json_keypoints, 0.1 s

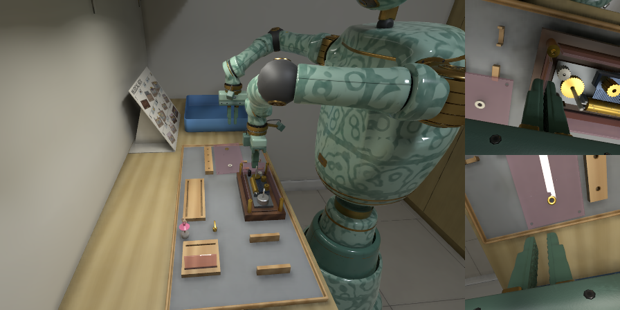R 398 -335 136, 0 0 -100, 100 -1 0, 13. L 344 -100 72, -1 1 -100, 2 100 1, 2. Base. Camera 528 703 570, -11 -86 -49, -99 11 3
{"right": {"points": [397.9, -335.3, 256.1, 381.6, -334.5, 136.1, 414.5, -334.9, 136.1]}, "left": {"points": [345.1, -100.6, 191.7, 344.7, -88.8, 71.8, 344.3, -110.7, 71.7]}, "base": [0.0, 0.0, 0.000]}

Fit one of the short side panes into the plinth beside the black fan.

{"right": {"points": [397.8, -335.1, 256.2, 381.5, -334.4, 136.2, 414.4, -334.8, 136.3]}, "left": {"points": [345.5, -100.8, 190.3, 345.1, -89.9, 70.4, 344.7, -109.9, 70.2]}, "base": [-0.1, 0.0, 0.000]}
